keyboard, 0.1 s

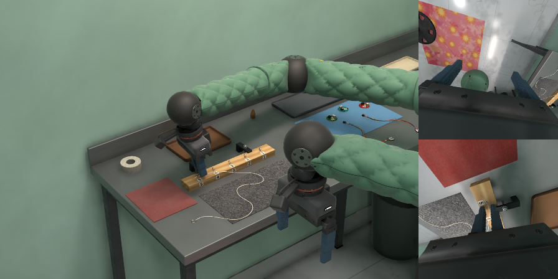R -50 1064 1571, 17 98 10, -50 0 87, 12. L 158 857 1025, 0 100 0, -58 0 82, 110. Camera 1105, -1 52 85, 100 2 0

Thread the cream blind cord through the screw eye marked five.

R> a1 r4 s1 q1 j1
